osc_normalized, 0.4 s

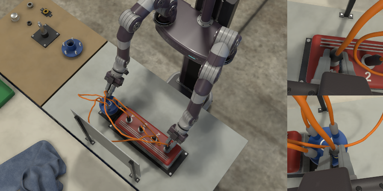R 542 -204 171, 70 5 -72, 8 -100 1, 16. L 570 248 159, 67 -6 -74, -7 -100 1, 21. Base. Camera 989 453 1852, -31 -27 -91, -64 77 -1

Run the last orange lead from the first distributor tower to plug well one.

[-0.003, 0.000, -0.080, 0.000, 0.000, 0.000, 1.00, -0.004, 0.003, -0.092, 0.000, 0.000, 0.000, 1.00, 0.000, 0.000, 0.000]
